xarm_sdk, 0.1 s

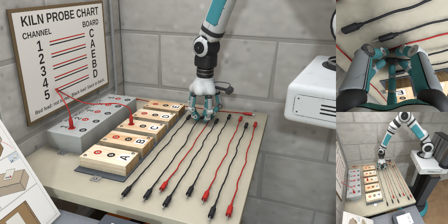R 505 -111 17, 1 -1 -100, 87 50 1, 33, tips 0 -24 146, 23 -7 147, 15 20 147, -14 20 147, -22 -8 145. Base. Camera 34 858 468, 50 -78 -38, -84 -54 0
arm.set_servo_cartesian([505.0, -111.3, 17.1, 179.7, 0.6, 120.0])
arm.set_gripper_position(179)
arm.move_thumb(0.0, -24.4, 146.1)
arm.move_index(23.3, -7.5, 146.7)
arm.move_middle(14.6, 20.1, 146.6)
arm.move_ring(-14.3, 20.1, 146.7)
arm.move_little(-22.3, -7.7, 144.7)
base.move(0.0, 0.0, 0.0)

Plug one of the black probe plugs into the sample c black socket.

arm.set_servo_cartesian([502.6, -109.6, 9.8, 179.8, 0.0, 120.0])
arm.move_thumb(0.0, -24.4, 147.1)
arm.move_index(22.3, -6.9, 146.7)
arm.move_middle(14.9, 19.7, 146.5)
arm.move_ring(-14.3, 19.9, 147.1)
arm.move_little(-23.8, -8.0, 146.7)
base.move(-0.1, 0.2, 0.0)
